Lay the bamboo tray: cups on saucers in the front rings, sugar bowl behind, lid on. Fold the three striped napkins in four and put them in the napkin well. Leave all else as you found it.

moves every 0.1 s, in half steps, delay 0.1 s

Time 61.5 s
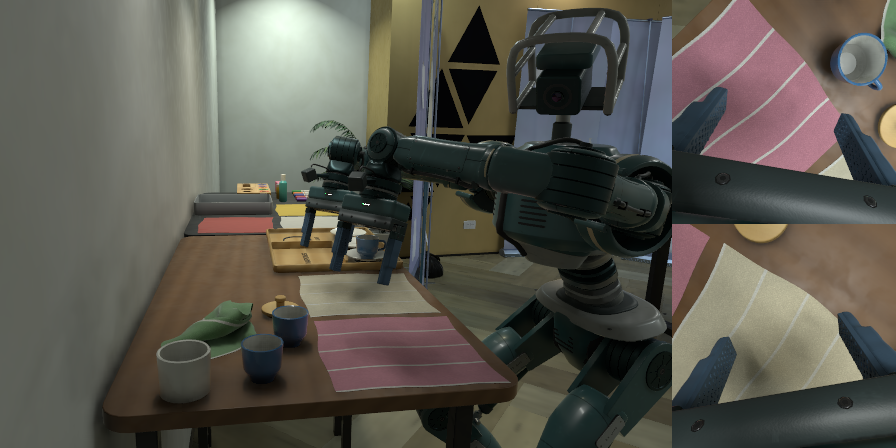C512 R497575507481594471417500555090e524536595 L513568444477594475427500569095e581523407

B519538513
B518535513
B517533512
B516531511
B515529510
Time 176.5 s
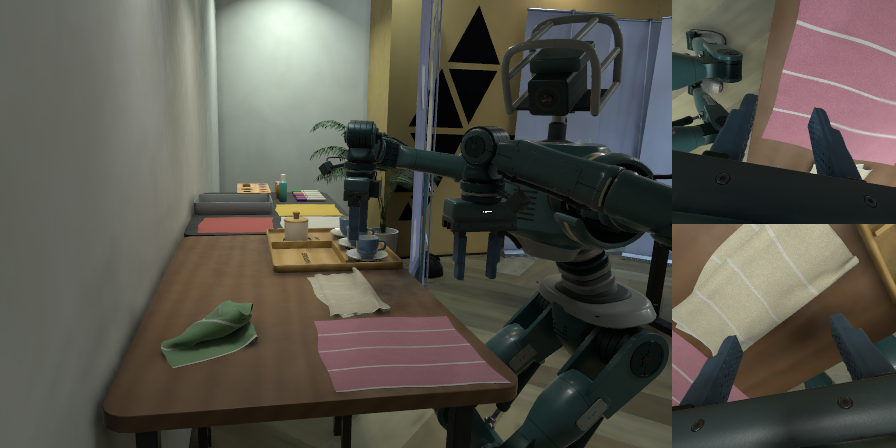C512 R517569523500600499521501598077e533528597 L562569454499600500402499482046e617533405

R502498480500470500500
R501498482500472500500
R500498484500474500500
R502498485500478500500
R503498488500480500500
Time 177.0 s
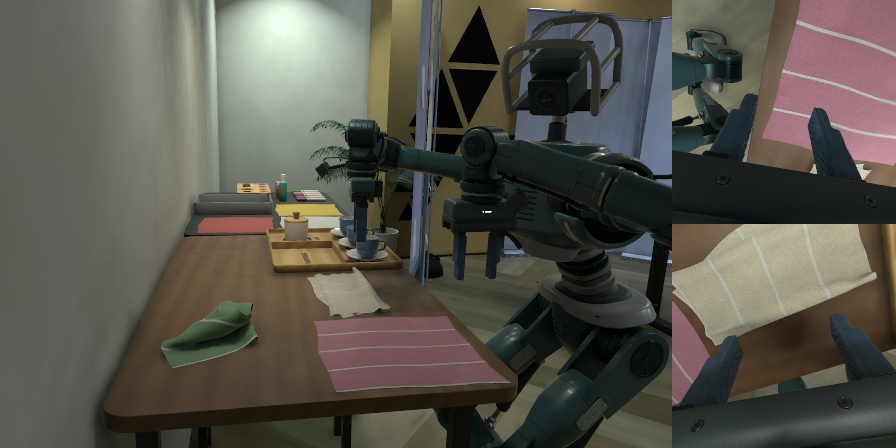C512 R517568518500600500494500600077e533528591 L562569453499600500402499482046e617533405

R502498489500484500500
R501498491500486500500
R500500493500490500500
hold
hold
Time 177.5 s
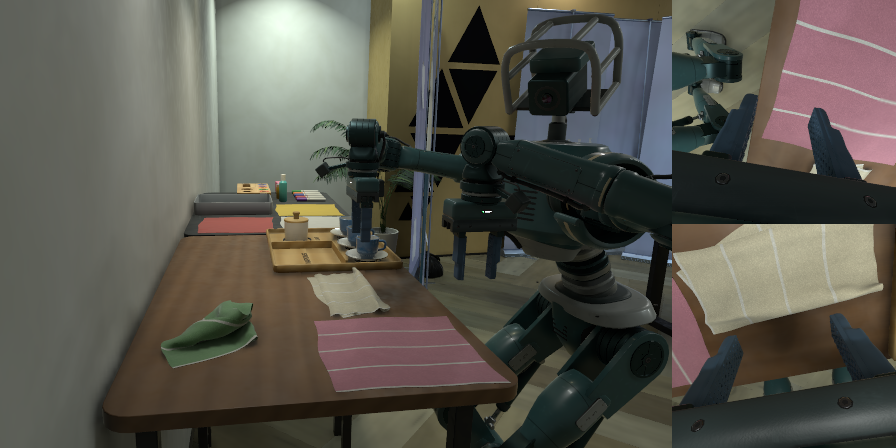C512 R518568516501600500482500598077e534528588 L562569453499600500402499482046e617533405

R500500500
hold
R500502500500500500478
R497510501
R493522500
R489532498
R488538497
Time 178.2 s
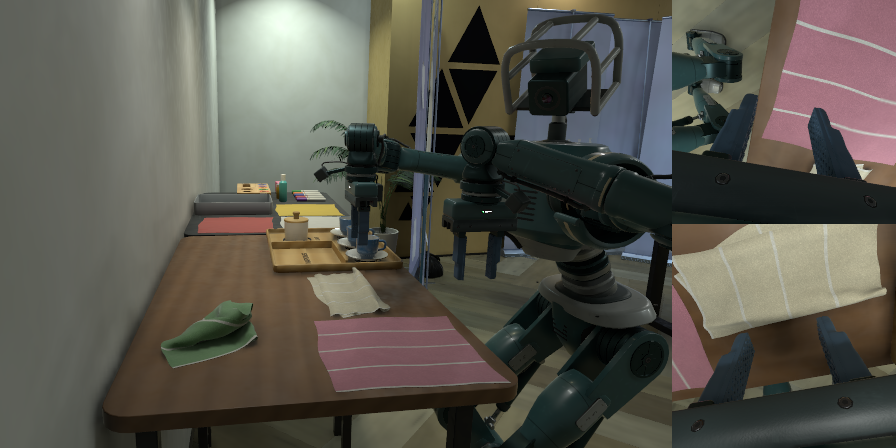C512 R517571516500600500482500598055e533529588 L562569454499600500402499482046e617533405

R485544498
R483548497501498503500
R483548497
R483546497
R487548499
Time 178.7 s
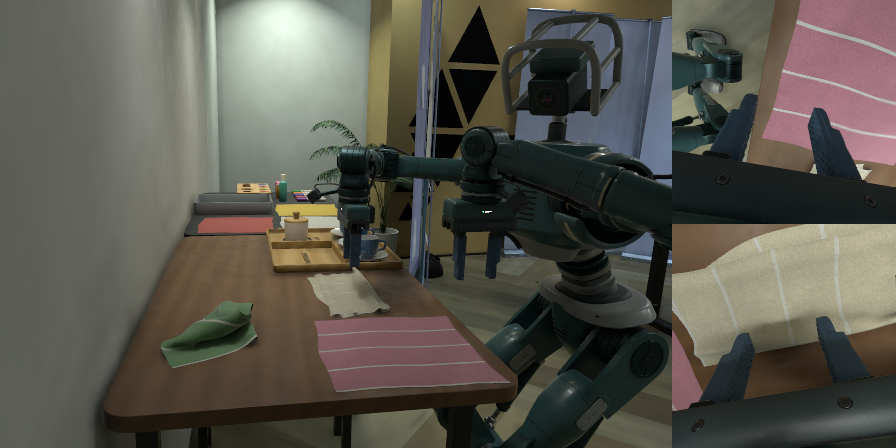C512 R512583515500600500481500598055e533535588 L562569453499600500402499482046e617533405

R488544497
R492538498
R494532499
R497526501
R500522500
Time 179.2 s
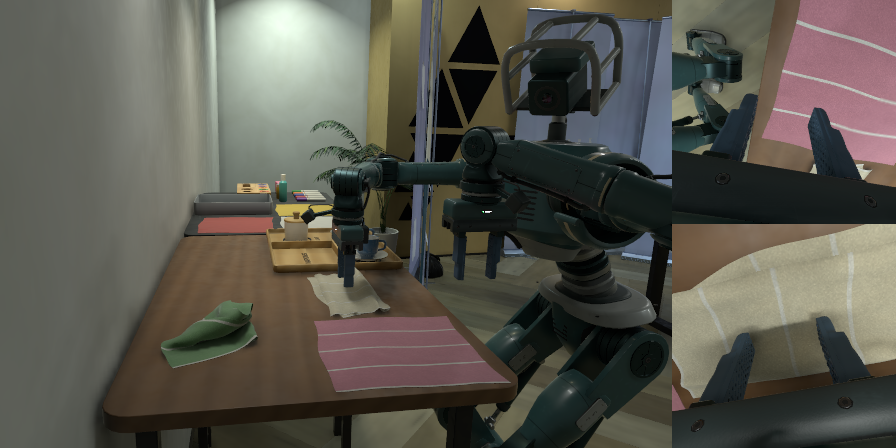C512 R510593515499600500481500598055e533540587 L562569454499600500402499482046e617533405

R500518500
R500516500
R500514500
R500510500
hold
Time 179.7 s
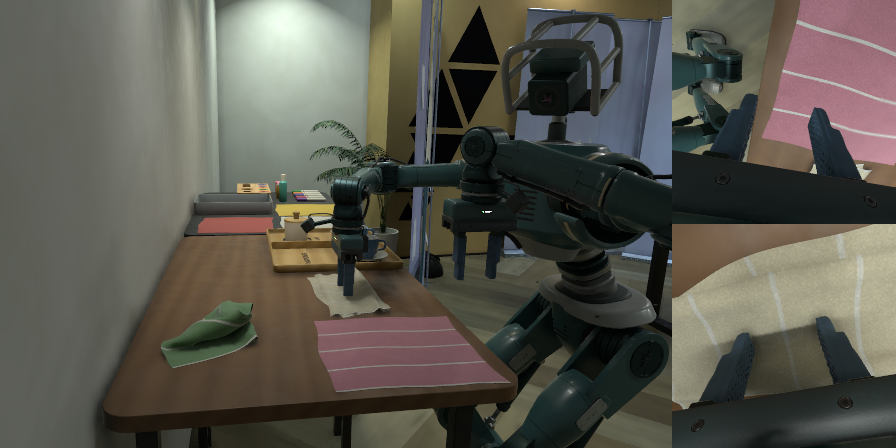C512 R510598515499600500481500598055e533543587 L562569454499600500402499482046e617533405

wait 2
R500502500
R500504500
R500506500
R500508500
R500508500
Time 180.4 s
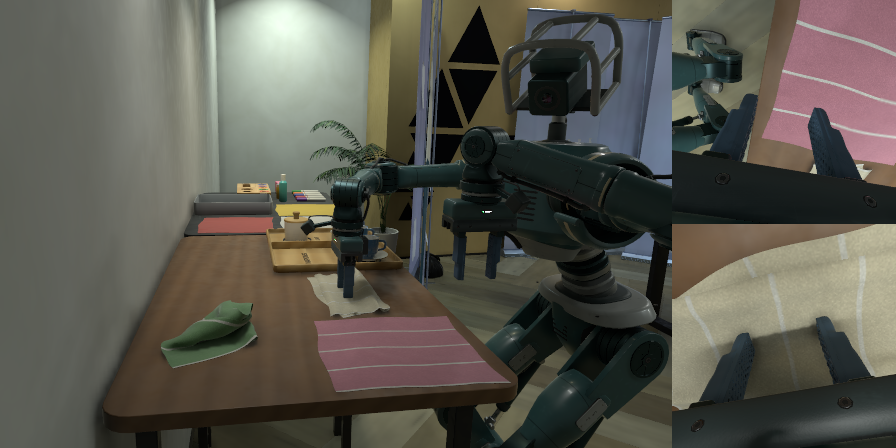C512 R510599514499600500481500598055e533543587 L562569454499600500402499482046e617533405

R499510502
R500510500500500500494
hold
R499508502
hold
R499508502501502498495
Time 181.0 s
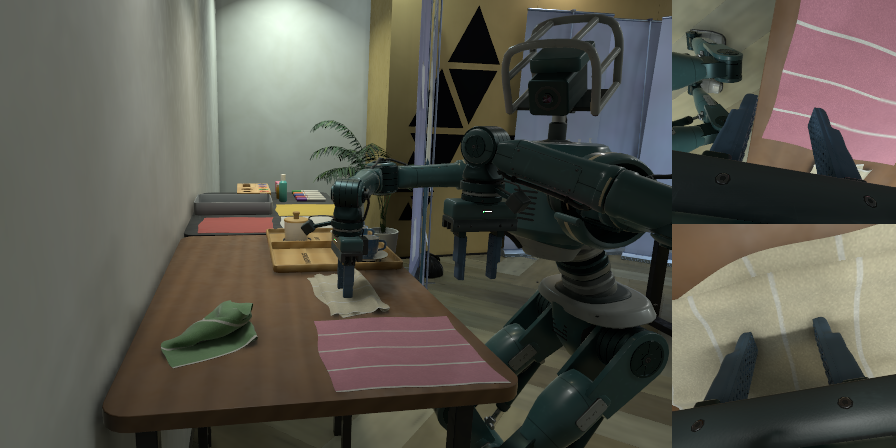C512 R510599514499600499481500598050e533543587 L563569454499600500402499482046e617533405

hold
R502508501500500500500
hold
R500508500500500500495
hold
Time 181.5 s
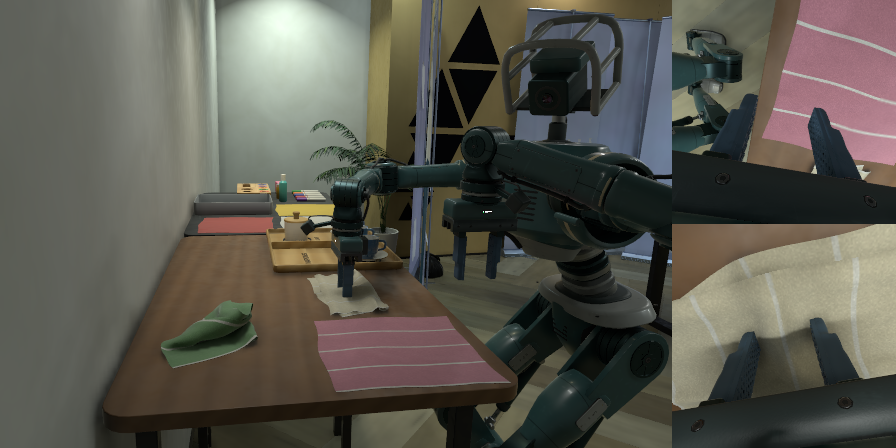C512 R510599515499600499481500598045e533543587 L562569454499600500402499482046e617533405

hold
hold
R502508501501500498495
hold
hold
hold
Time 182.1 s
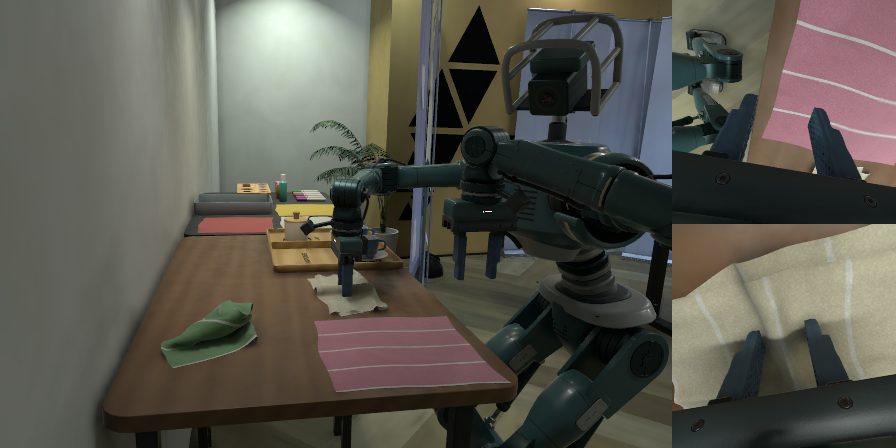C512 R510599514500600500481500598036e533543587 L562569454499600500402499482046e617533405

R500506500500500500495
R500508500
hold
hold
R502508501500500500494
hold
